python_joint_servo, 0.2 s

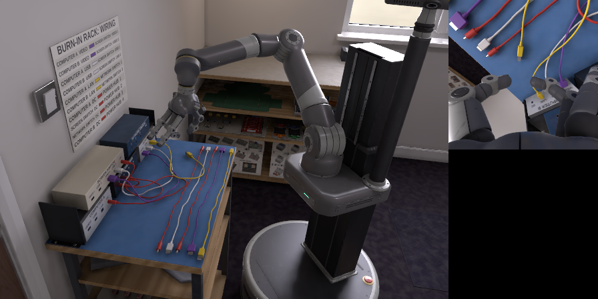R joints 98 50 92 105 -79 91 -43, 482 -300 82, 10 -1 -99, 93 36 9, 34, tips 0 -34 159, 30 125 157, 0 23 160, -30 125 157. Torso joints 533. Base. Camera 811 856 756, -34 -78 -52, -92 38 3
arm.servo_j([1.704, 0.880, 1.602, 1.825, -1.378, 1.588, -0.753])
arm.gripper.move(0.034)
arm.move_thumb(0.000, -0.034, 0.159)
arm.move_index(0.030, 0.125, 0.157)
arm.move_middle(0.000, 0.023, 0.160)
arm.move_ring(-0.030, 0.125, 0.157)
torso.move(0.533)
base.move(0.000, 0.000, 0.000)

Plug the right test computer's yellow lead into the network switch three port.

arm.servo_j([1.704, 0.907, 1.587, 1.824, -1.373, 1.585, -0.716])
arm.gripper.move(0.027)
arm.move_thumb(0.000, -0.028, 0.158)
arm.move_middle(0.000, 0.021, 0.160)
